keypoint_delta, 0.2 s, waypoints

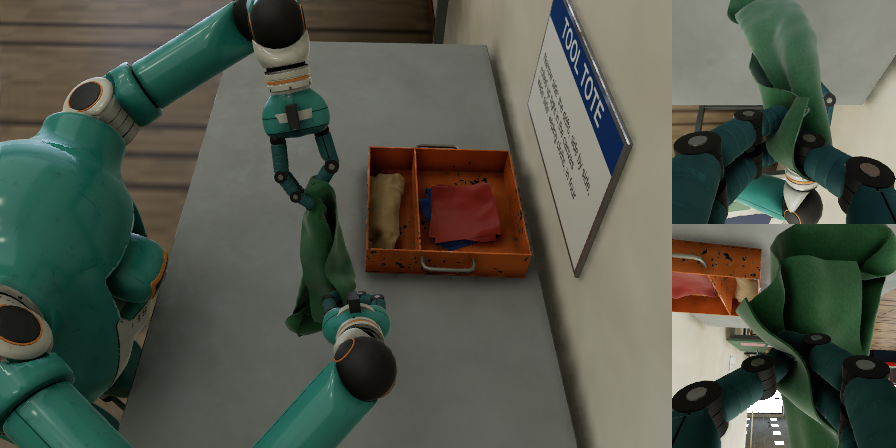R 22 774 609, -5 53 85, -99 8 -10, 0, tips 0 -2 145, 12 2 147, -12 2 146. L -35 627 674, 18 88 -45, 98 -16 7, 0, tips 0 2 145, 12 -4 147, -12 -4 147. Base. Camera 1022, 0 71 70, 100 0 0

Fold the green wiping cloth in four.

R491486487507519486506518487t500529480i500475485m500477486 L498509507500505510491506510t500472480i500525484m500525484
